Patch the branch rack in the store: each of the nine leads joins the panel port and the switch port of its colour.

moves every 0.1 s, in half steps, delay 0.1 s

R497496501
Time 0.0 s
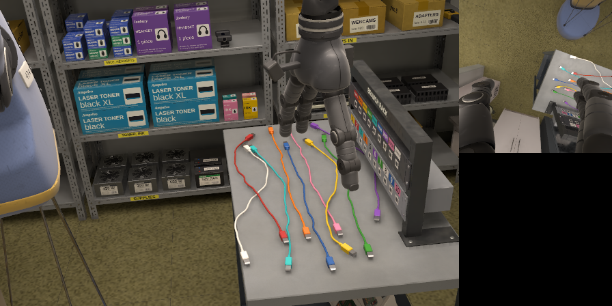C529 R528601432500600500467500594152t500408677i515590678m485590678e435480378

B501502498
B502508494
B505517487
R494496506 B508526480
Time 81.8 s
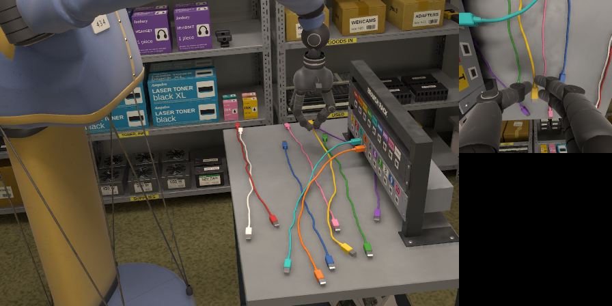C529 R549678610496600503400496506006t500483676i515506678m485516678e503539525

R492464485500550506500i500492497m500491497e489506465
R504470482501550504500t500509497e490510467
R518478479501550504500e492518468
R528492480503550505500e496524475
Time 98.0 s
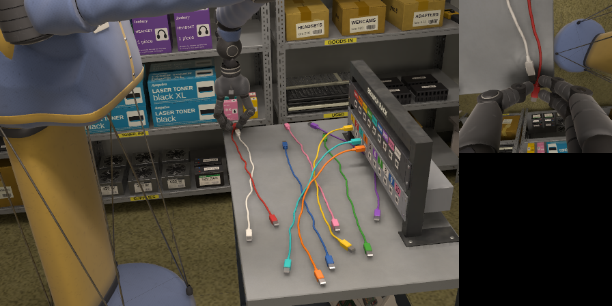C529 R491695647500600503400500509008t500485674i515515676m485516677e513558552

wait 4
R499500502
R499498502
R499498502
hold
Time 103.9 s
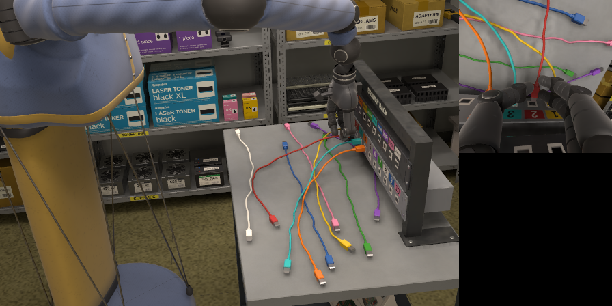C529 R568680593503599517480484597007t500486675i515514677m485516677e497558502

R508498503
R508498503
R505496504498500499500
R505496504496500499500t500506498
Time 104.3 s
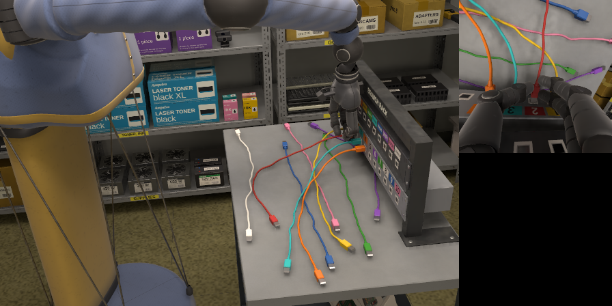C529 R570680593503599516480485597007t500486675i515514677m485516677e498558504

R504496506494500500500
R503498505
Ri500495499m500492498
hold
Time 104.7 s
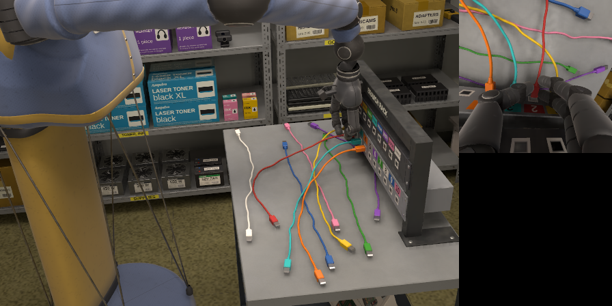C529 R571680594503599513480488597007t500486675i515514676m485516677e499557507

Rt500507498
R499498502m500492497
Rt500510496i500493497m500490496
R503498503t500512495i500491497m500488496
R508498503
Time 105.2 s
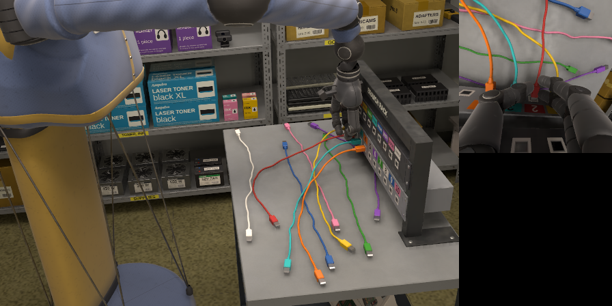C529 R571680594503599513480488597006t500486675i515513677m485516678e499557507

R511498504499500497500t500512495i500490496
R513498504499500496500
R518498504500500494500m500487495
R520498504500500494500
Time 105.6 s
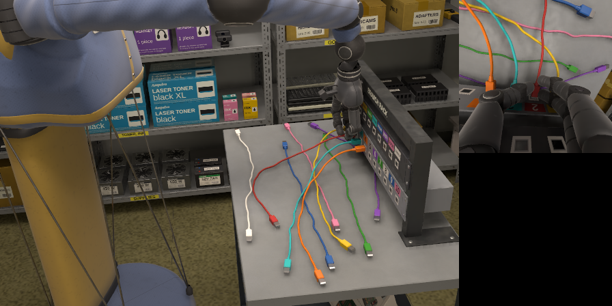C529 R572680594504599513479488597005t500486675i515513677m485516678e500557507

R522498503500500494500
R521498505501502492500
R524500504
hold
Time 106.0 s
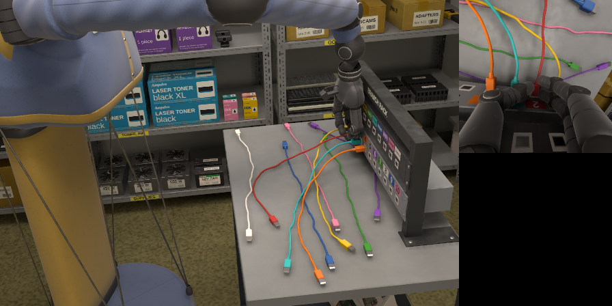C529 R574680594506599513479488597005t500486675i515513677m485516678e499557507

hold
R520500504
R511500504
R501500503e496492494
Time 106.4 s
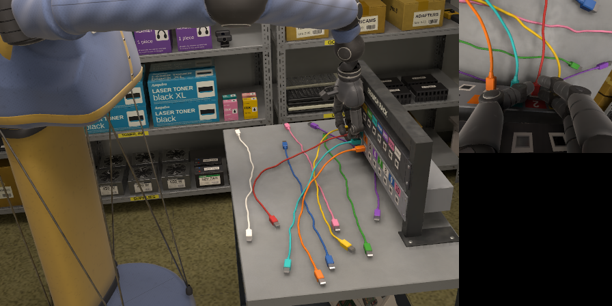C529 R574680594507599514479488597006t500486675i515513677m485516678e499558507

R495500503e496492494
R491498503499500497500e496498492
Re498508493
R492500504
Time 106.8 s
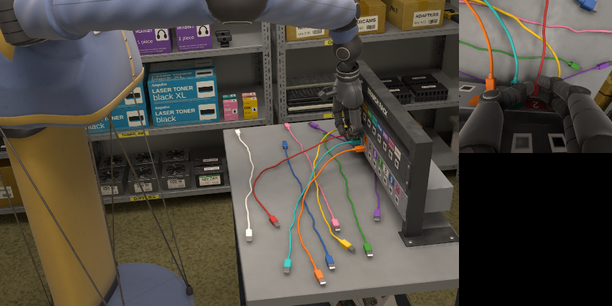C529 R573680594508599513479489597005t500486675i515513676m485516678e499556506

hold
hold
R497496503
hold
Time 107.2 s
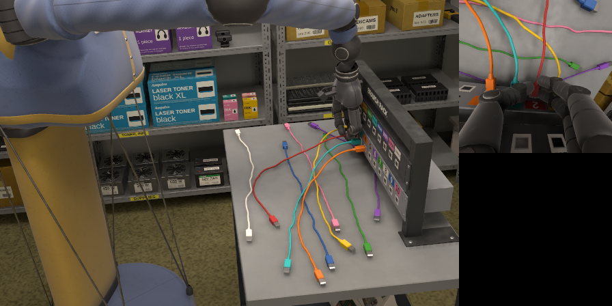C529 R573680594509599513479489597005t500486675i515512676m485515678e498556505

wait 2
Ri500491497
Rt500509496i500494498m500491496
Rt500500499i500502500m500499498
Rt500493501i500508501m500505500
Rt500492501i500509501m500506500
R497498501t500492501i500508501m500506500
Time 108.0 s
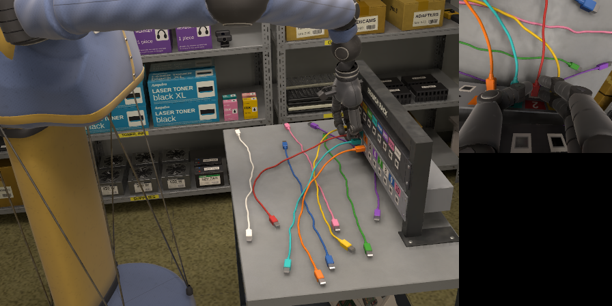C529 R573680594508599513479489597013t500482676i515517677m485518678e498556505

Ri500504501m500503501
Rt500494501i500501500m500501500
hold
Rt500494502
Rt500493502
R496494501
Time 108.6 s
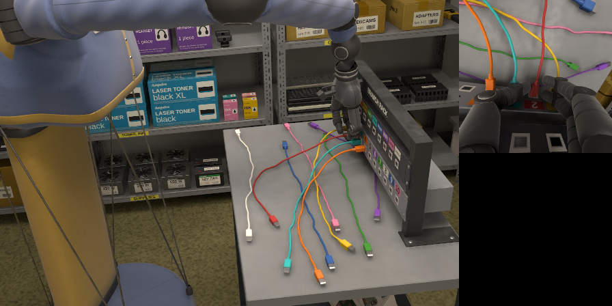C529 R573679594509599513479489597020t500479675i515522678m485522678e498556505

R494486500t500492502
R485466499t500493502
R475450500
R459446520503498499500t500499500
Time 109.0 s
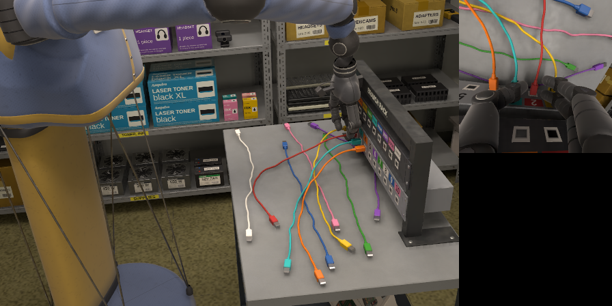C529 R571675594509599513479489597027t500473677i515522678m485522678e498554504

R451454547507492498500t500504499
R456478576514484496500e497508491
R471502594522478492500t500504499e502530494
R485524577523478495500t500502500e501544490
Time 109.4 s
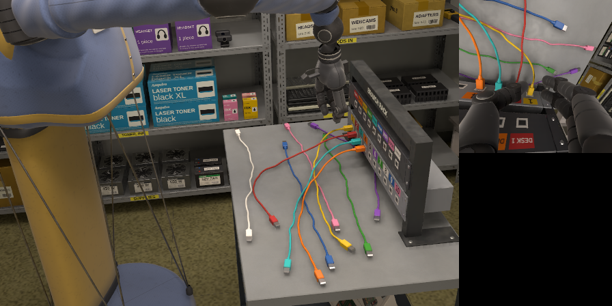C529 R563668602510598519473484595024t500475677i515522678m485522678e495551501

R492532548520482496500e496552480
R497534528518484496500
R496536524516484495500
R497542520518482496500
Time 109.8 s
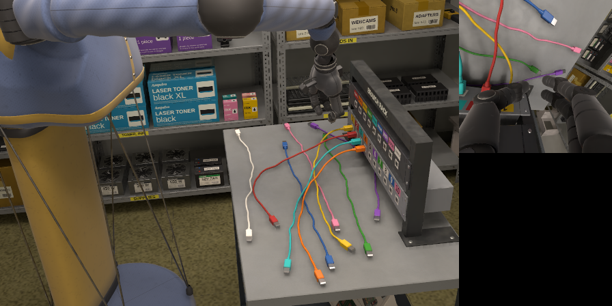C529 R561675615510593535458472586022t500477677i515522678m485522678e495560499

R497546514522478497500
R498542506520480498500
R499530502513488498500
R499516504507494498500
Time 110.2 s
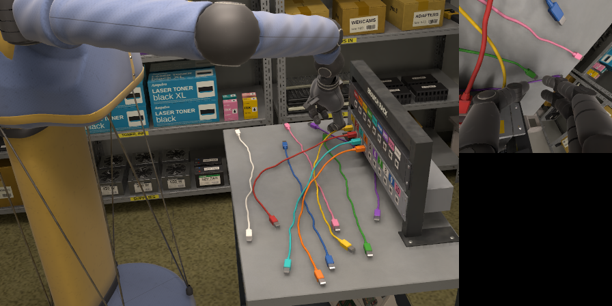C529 R561683617506588548447462576022t500477677i515522678m485522678e493571494

R499514504
R501512504
Rt500497500
Rt500496501
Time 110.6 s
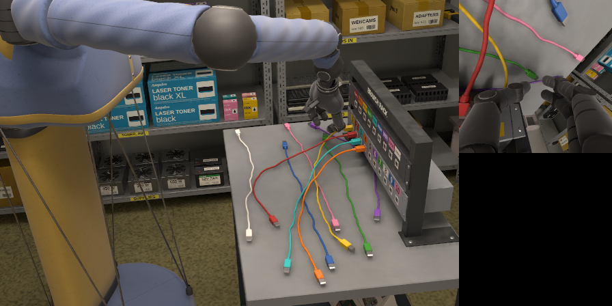C529 R561684617507587548445463575020t500479676i515522678m485522678e492573493

hold
hold
R501518503t500495501
R501526503t500494502e503516503
R502540501
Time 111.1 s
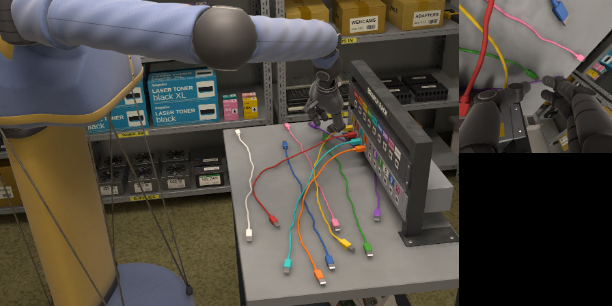C529 R561685617508588548445464576019t500480675i515522678m485522678e493573493

R504552501506496508500t500492502
R506556502t500491503
R506548502t500490503
R501542503t500489503
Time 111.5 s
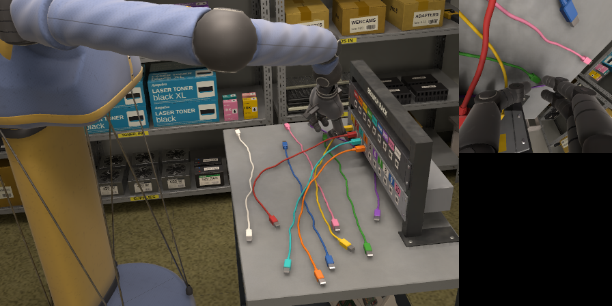C529 R561689616508588547445465576018t500481675i515522678m485522678e493575494

R499538504509496511500t500488503
R499536504511496512500t500487503
Rt500487504
Rt500486504
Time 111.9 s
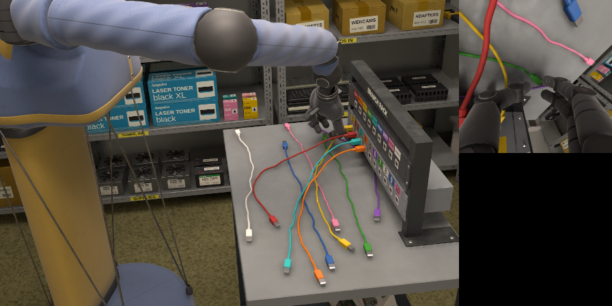C529 R562690616509588546445466576019t500480675i515522678m485522678e494575495

Rt500486504
R497532503t500486504
R497520503
R499508504t500486503
R499508504
hold
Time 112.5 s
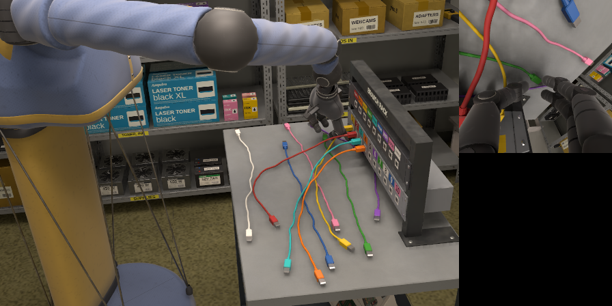C529 R561689616508588546445465576024t500476677i515522678m485522678e494575495

hold
Rt500491502
Rt500492501
R502514501t500493501
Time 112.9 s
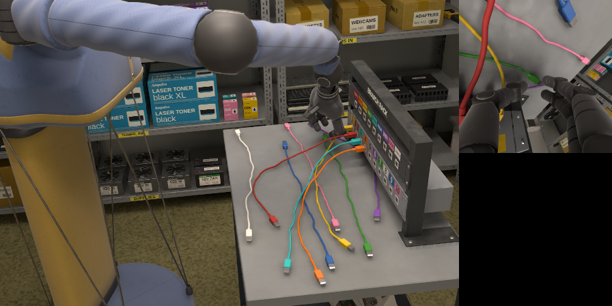C529 R561689617507588548445463575026t500474678i515522678m485522678e493575494

R499512502
R496508501t500493501
R489504501504496506500t500494501
R485498501500492506500
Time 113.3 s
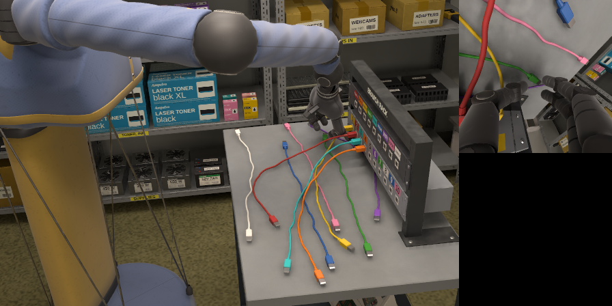C529 R560688617506587548445462575025t500474677i515522678m485522678e493575494

R482494502496486505500t500496501
R482490504488478504500
R481484506480468502500t500499501e531440557
R484478509475462498500t500501500e537424578
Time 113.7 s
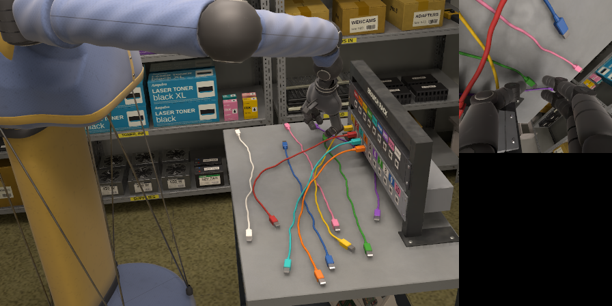C529 R557686616500591542437467571028t500471678i515522678m485522678e495570496

R488476511472460495500t500502500
R497492509471458492500t500504499
R507506504472458490500t500505499
R512518502472458489500
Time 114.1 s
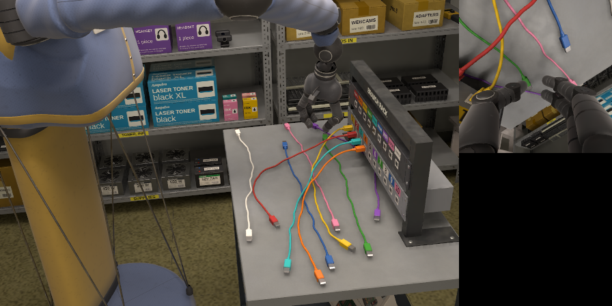C529 R556684617495597524418482554025t500474678i515522678m485522678e502555512

R513520500473458485500
R508520503476460483500
R503518503480466483500
R501516503487476487500
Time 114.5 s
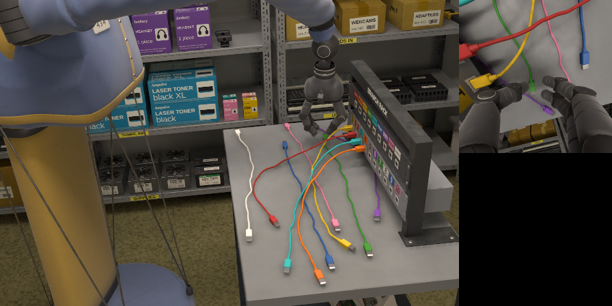C529 R558688617499600508406497533023t500476677i515522678m485522678e507548529

R500514500492486491500e506496525
R499508502
R497504503499498497500
R497504501
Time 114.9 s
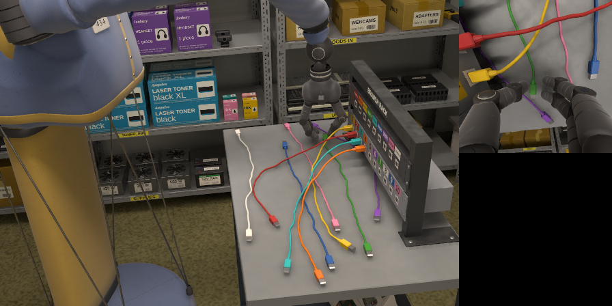C529 R558691617505600502402505521023t500476677i515522678m485522678e508546535

hold
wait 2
R499500502
R499506502
R499510502
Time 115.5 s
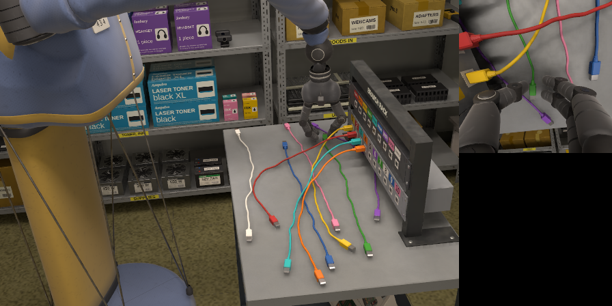C529 R558692617506600502402505520023t500476677i515522678m485522678e508546535

R499510504
R497510503
R497510503
R497508501
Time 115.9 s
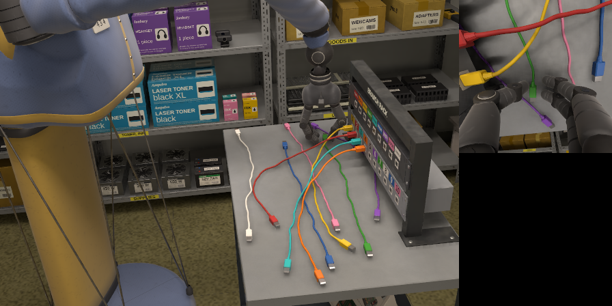C529 R559694617506600502402505520023t500476677i515522678m485522678e509548535

R499498502
R499496502i500501501
Ri500501501
hold
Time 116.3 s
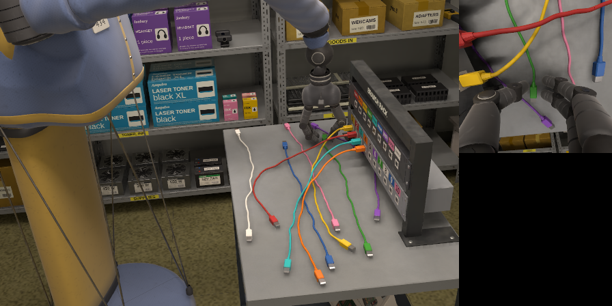C529 R559694617505600502402505521023t500476677i515522677m485522678e509548536

Ri500500501
hold
R497498503
R493498502501498498500
R484498503499498496500
